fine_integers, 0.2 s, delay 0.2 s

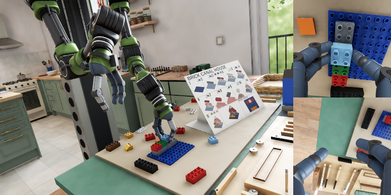R 600 -320 316, 0 0 -100, -33 94 0, 45, tips 0 -32 145, 12 30 146, -12 31 146. L 536 -46 66, -4 0 -100, 100 -4 -4, 25, tips 0 20 144, 12 -22 147, -12 -22 147. Base. Camera 1103 -653 467, -70 66 -25, 71 69 -17
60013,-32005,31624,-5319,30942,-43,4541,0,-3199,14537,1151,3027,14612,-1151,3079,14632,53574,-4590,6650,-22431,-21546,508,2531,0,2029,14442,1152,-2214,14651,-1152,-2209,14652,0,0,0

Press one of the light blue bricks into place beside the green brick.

60007,-32010,31616,-5320,30947,-54,4539,0,-3168,14470,1152,3028,14609,-1152,3103,14632,53582,-4627,5884,-22446,-21561,494,1038,0,-243,13477,1152,-31,13851,-1151,-26,13851,-14,-7,-3
